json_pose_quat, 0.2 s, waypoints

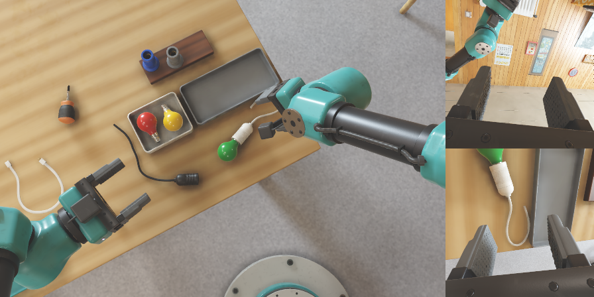R 654 -93 119, 26 40 -88, 86 32 40, 62. L 597 213 262, 31 -94 -11, 95 31 -3, 64. Camera 490 86 964, 15 -6 -99, -36 -93 0
{"right": {"position": [0.654, -0.093, 0.119], "rotation": [0.002, -0.528, -0.812, -0.247], "gripper": 0.062}, "left": {"position": [0.597, 0.213, 0.262], "rotation": [0.532, 0.429, 0.611, -0.400], "gripper": 0.064}}

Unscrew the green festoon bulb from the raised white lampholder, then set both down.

{"right": {"position": [0.659, -0.077, 0.107], "rotation": [0.069, -0.514, -0.834, -0.190]}, "left": {"position": [0.598, 0.202, 0.257], "rotation": [0.562, 0.499, 0.553, -0.361]}}
